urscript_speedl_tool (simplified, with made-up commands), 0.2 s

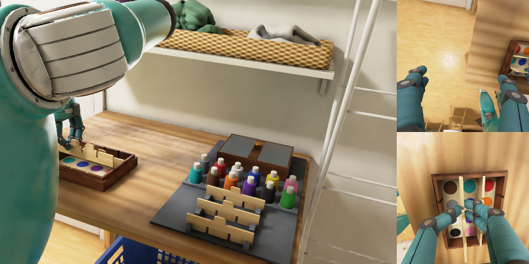R -339 416 851, 2 100 9, 36 -9 93, 0, tips 0 -9 145, 12 7 146, -12 7 146. L -580 289 956, 0 100 0, 96 0 -27, 126, tips 0 75 145, 12 -74 147, -12 -74 147. Base. Camera 498, 3 38 92, 100 -8 0

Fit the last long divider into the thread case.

right: speedl(in_tool([0.001, -0.003, 0.023, 0.00, 0.00, 0.00]), a=5)
right: rq_move(255)
right: set_thumb([0.000, 0.000, 0.000])
right: set_index([0.000, 0.000, 0.000])
right: set_middle([0.000, 0.000, 0.000])
left: speedl(in_tool([0.000, 0.000, 0.000, 0.00, 0.00, 0.00]), a=5)
left: rq_move(0)
left: set_thumb([0.000, 0.000, 0.000])
left: set_index([0.000, 0.000, 0.000])
left: set_middle([0.000, 0.000, 0.000])
set_base([0.000, 0.000, 0.00])
